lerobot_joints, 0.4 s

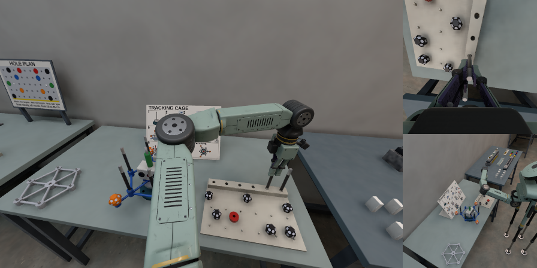R joints 0 108 87 94 72 92 8, 570 -400 139, 0 0 -100, 97 -23 0, 9. Torso joints 620. Base. Camera 242 -22 581, 81 -21 -55, -25 -97 0
{"j1.pos": 0.5, "j2.pos": 107.6, "j3.pos": 86.6, "j4.pos": 93.9, "j5.pos": 72.4, "j6.pos": 91.9, "j7.pos": 7.9, "grip.pos": 7, "t1.pos": 620.3, "forward.pos": 0.0, "left.pos": 0.0, "turn_left.pos": 0.0}

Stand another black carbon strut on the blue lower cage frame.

{"j1.pos": -1.7, "j2.pos": 109.7, "j3.pos": 84.0, "j4.pos": 93.1, "j5.pos": 70.2, "j6.pos": 94.5, "j7.pos": 9.9, "grip.pos": 0, "t1.pos": 620.3, "forward.pos": 0.0, "left.pos": 0.0, "turn_left.pos": 0.0}
